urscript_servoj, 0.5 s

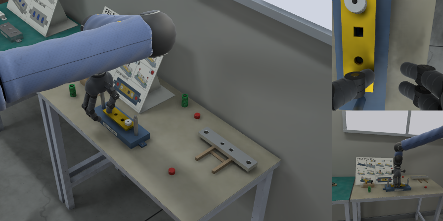R joints 91 36 -114 98 -67 -3 -5, 759 -219 72, 0 -1 -100, -91 41 -1, 35, tips 0 -30 177, 15 27 178, -15 28 178. Torso joints 808. Base. Camera -422 -1036 1221, 71 33 -63, 42 -91 0
servoj([1.5828, 0.6363, -1.9880, 1.7120, -1.1692, -0.0587, -0.0798])
rq_move(197)
set_thumb([0.000, -0.030, 0.177])
set_index([0.015, 0.027, 0.178])
set_middle([-0.015, 0.028, 0.178])
set_torso([0.808])
set_base([0.000, 0.000, 0.0000])

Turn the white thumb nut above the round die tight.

servoj([1.5859, 0.5666, -1.9910, 1.5997, -1.1614, -0.0071, -0.1212])
rq_move(199)
set_thumb([0.000, -0.029, 0.176])
set_middle([-0.015, 0.027, 0.178])
set_torso([0.807])
set_base([0.000, 0.000, -0.0001])
